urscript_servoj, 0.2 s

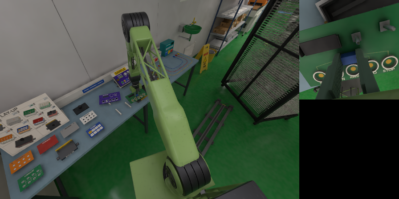R joints -4 57 107 0 16 -15, 833 51 63, 0 0 -100, 33 -94 0, 25. Torso joints 816. Base. Camera 14 171 934, 63 -20 -75, -30 -95 0
servoj([-0.0663, 0.9928, 1.8716, -0.0076, 0.2740, -0.2651])
rq_move(193)
set_torso([0.816])
set_base([0.000, 0.000, 0.0000])

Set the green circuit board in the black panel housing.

servoj([-0.0329, 1.0009, 1.8436, -0.0051, 0.2937, -0.2696])
rq_move(212)
set_base([0.000, 0.000, 0.0001])
